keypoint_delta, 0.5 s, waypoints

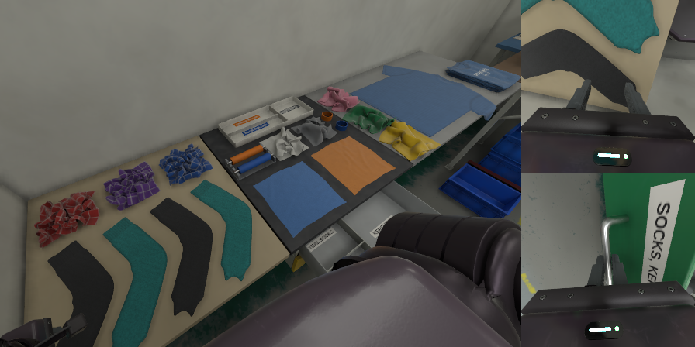R 563 790 152, -33 82 48, -46 -58 67, 12. L -403 573 22, -19 97 17, 51 25 -83, 56. Base. Head -34 49. Camera 1466, 0 75 66, 100 0 0

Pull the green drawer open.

R512501484495494507506508491 L500500500501500501501500501 B500500500
